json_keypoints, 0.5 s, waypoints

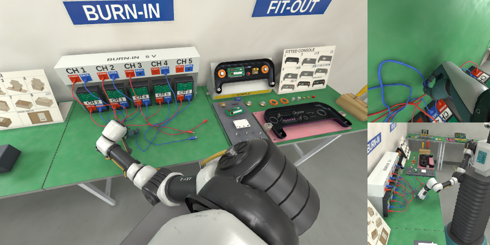R 571 -264 26, 13 -84 -53, 57 50 -66, 0, tips 14 36 125, 16 57 126, 7 45 63, -10 43 56, -22 42 51. Base. Head -49 49. Camera 55 -61 688, 42 -50 -76, -75 -66 2
{"arm": {"points": [555.1, -163.0, 89.7, 565.0, -268.8, 32.9, 576.4, -258.7, 19.8], "thumb": [14.4, 35.6, 124.5], "index": [15.9, 56.7, 126.1], "middle": [6.8, 44.7, 63.0], "ring": [-10.2, 43.2, 55.6], "little": [-22.1, 42.3, 50.8]}, "base": [0.0, 0.0, 0.000], "head": [-0.851, 0.848]}

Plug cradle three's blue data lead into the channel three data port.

{"arm": {"points": [571.8, -135.3, 65.7, 571.1, -249.8, 28.5, 579.4, -242.7, 11.8], "thumb": [16.7, 54.1, 117.8], "index": [18.9, 37.3, 118.3], "middle": [6.8, 44.7, 62.9], "ring": [-10.3, 43.6, 55.4], "little": [-21.7, 42.2, 50.8]}, "base": [0.1, -0.2, 0.000]}
